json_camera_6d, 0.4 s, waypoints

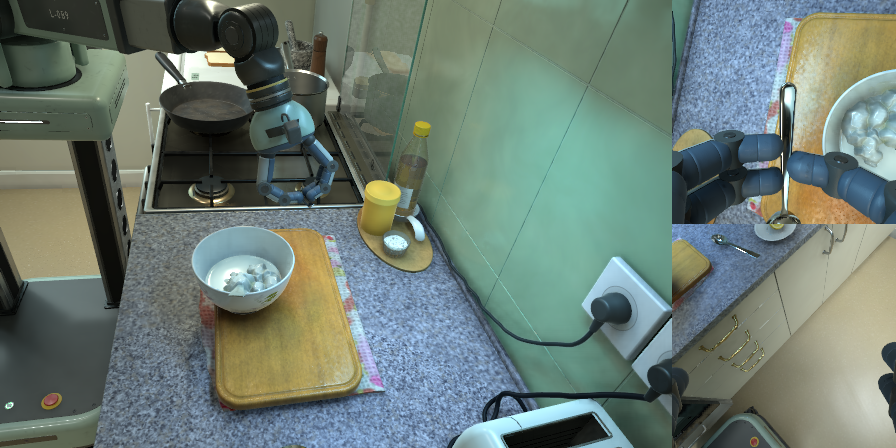R -621 -70 377, 46 83 32, -52 54 -66, 126, tips 0 -75 146, 12 74 147, -12 74 147. L -44 -34 694, 28 88 38, -92 36 -16, 1, tips 0 11 129, 12 -9 130, -12 -7 130. Camera 600, 12 -79 -61
{"right": {"position": [-0.621, -0.070, 0.377], "rotation": [0.714, -0.139, -0.687, -0.524, 0.544, -0.655], "gripper": 0.126, "thumb": [0.000, -0.075, 0.146], "index": [0.012, 0.074, 0.147], "middle": [-0.012, 0.074, 0.147]}, "left": {"position": [-0.044, -0.034, 0.694], "rotation": [0.277, 0.306, -0.911, -0.919, 0.363, -0.157], "gripper": 0.001, "thumb": [0.000, 0.011, 0.129], "index": [0.012, -0.009, 0.130], "middle": [-0.012, -0.007, 0.130]}}

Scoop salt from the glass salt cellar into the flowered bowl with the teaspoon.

{"right": {"position": [-0.621, -0.070, 0.377], "rotation": [0.714, -0.139, -0.686, -0.524, 0.544, -0.655], "gripper": 0.126, "thumb": [0.000, -0.075, 0.146], "index": [0.012, 0.074, 0.147], "middle": [-0.012, 0.074, 0.147]}, "left": {"position": [0.067, -0.033, 0.758], "rotation": [0.132, 0.217, -0.967, -0.966, 0.248, -0.076], "gripper": 0.000, "thumb": [0.000, 0.009, 0.128], "index": [0.012, -0.008, 0.130], "middle": [-0.012, -0.007, 0.130]}}
